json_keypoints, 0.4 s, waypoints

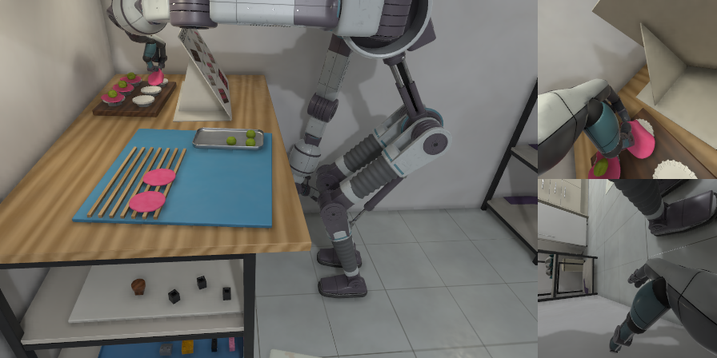R 6 -358 232, -80 -60 1, -47 62 -62, 119, tips 21 -14 152, 30 130 154, 6 130 155. L 815 -142 896, -1 -2 -100, 22 98 -2, 0, tips 24 -44 133, 28 -64 136, 9 -55 78. Base. Camera 333 1229 1306, 2 -84 -54, -100 -5 3
{"right": {"points": [102.1, -285.6, 231.3, 38.9, -400.9, 275.2, -26.7, -314.2, 188.6], "thumb": [21.3, -13.6, 151.9], "index": [29.9, 129.6, 153.6], "middle": [5.8, 130.3, 154.5]}, "left": {"points": [816.1, -138.9, 1016.0, 817.6, -131.9, 895.8, 813.3, -151.4, 896.3], "thumb": [24.4, -44.3, 132.9], "index": [28.3, -63.7, 135.5], "middle": [8.7, -55.4, 78.4]}, "base": [0.0, 0.0, 0.000]}

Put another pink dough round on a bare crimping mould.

{"right": {"points": [101.7, -285.4, 231.4, 38.4, -400.8, 275.1, -27.1, -314.0, 188.6], "thumb": [21.2, -13.5, 151.9], "index": [30.0, 129.5, 153.6], "middle": [5.7, 130.2, 154.5]}, "left": {"points": [812.2, -150.7, 986.0, 814.2, -144.1, 865.8, 810.0, -163.6, 866.3], "thumb": [24.3, -49.0, 130.9], "index": [29.1, -59.0, 132.8], "middle": [8.7, -55.4, 79.2]}, "base": [0.2, -0.3, 0.000]}
